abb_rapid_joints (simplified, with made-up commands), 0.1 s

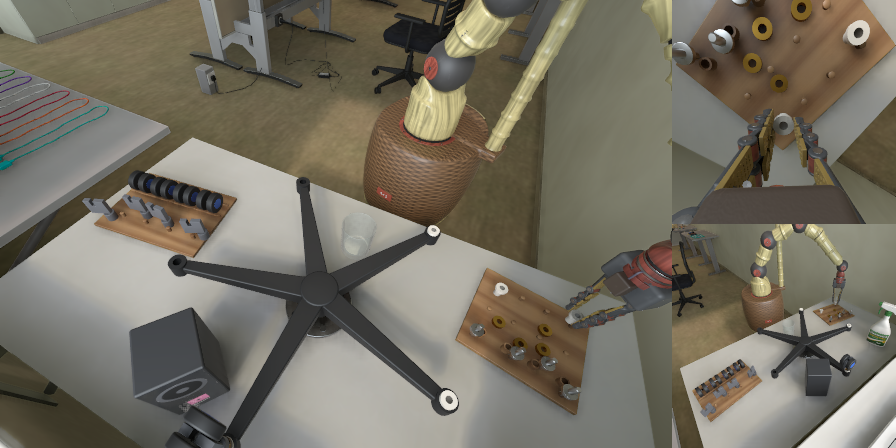R joints -67 26 29 81 0 44 102, 271 583 81, 0 0 -100, -57 -82 0, 25. Torso joints 184. Base. Camera 851 361 679, -48 -41 -78, -70 71 6
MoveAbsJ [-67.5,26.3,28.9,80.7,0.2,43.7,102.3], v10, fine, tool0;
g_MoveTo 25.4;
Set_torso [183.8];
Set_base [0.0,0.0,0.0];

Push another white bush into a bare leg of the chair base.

MoveAbsJ [-65.1,21.8,29.8,84.9,1.2,43.3,102.2], v200, fine, tool0;
g_MoveTo 0.0;
